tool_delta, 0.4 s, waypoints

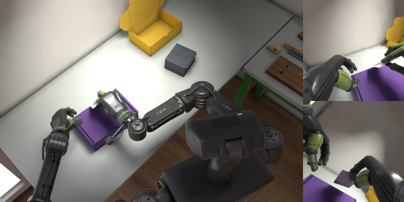R -202 1053 643, -49 67 56, -44 -75 50, 0, tips 15 40 124, 24 50 126, 6 53 124, -10 43 56, -22 42 51. L -301 1087 584, 33 83 45, 61 17 -77, 25, tips 15 -27 124, 23 -67 125, 6 -67 125, -10 -40 66, -21 -39 60. Base. Camera 1234, 0 85 52, 100 0 0

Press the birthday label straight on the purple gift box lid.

R502497503500501500500t500507498i499497499m500496498r500500500l501500500 L501500500500500500499t501500499i500500500m500500500r500500499l501500500 B500500500
